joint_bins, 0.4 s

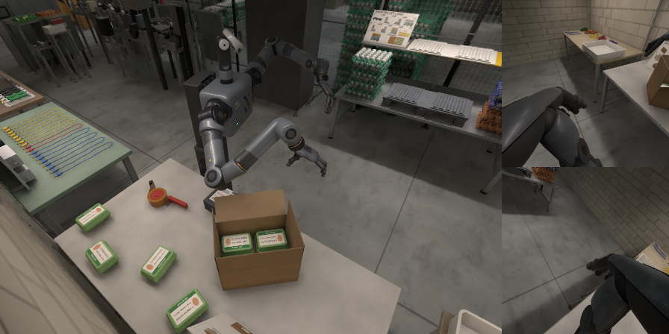R joints 28 54 -6 125 61 -98 29, 534 -251 388, -10 2 -100, 96 26 -9, 96, tips 17 -24 116, 30 118 118, 6 119 117, -19 120 113. L joints 39 107 -29 125 129 -50 23, 475 227 411, -28 -47 -84, -94 32 13, 96, tips 17 13 122, 29 -105 124, 6 -107 125, -18 -107 121. Torso joints 746. Base. Camera 672 -1075 1154, -32 66 -68, 91 40 -4

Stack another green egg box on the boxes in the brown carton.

126 129 131 130 129 127 128 255 128 128 128 128 128 128 128 128 128 128 128 128 128 132 129 130 131 130 127 255 128 128 128 128 128 128 128 128 128 128 128 128 128 129 128 109
